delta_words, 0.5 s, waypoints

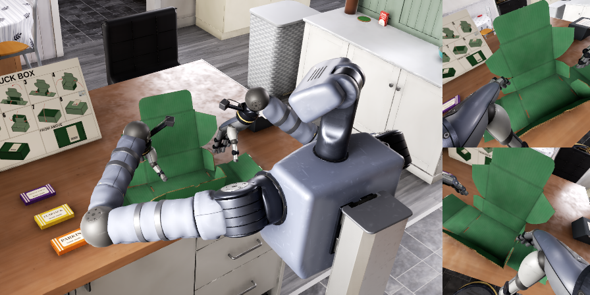R 74 1046 1471, -8 91 -40, -50 31 81, 96, tips 15 -13 123, 22 106 124, 4 106 125, -12 107 122, -28 103 103. L -137 1051 1372, 39 92 -1, 44 -19 -87, 96, tips 15 36 107, 21 -130 107, 4 -131 108, -12 -131 104, -31 -125 83. Base. Camera 2129, 3 57 82, 100 -6 0

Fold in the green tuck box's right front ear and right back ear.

R left 54 down 48 near 35 tipnear 7 ccw 3 tipright 10t500500500i500500500m500500500r500500500l500502500 L left 104 down 21 near 10 tipaway 15 ccw 1 tipright 6t500500500i500500500m500500500r499500499l500500500 B500500500
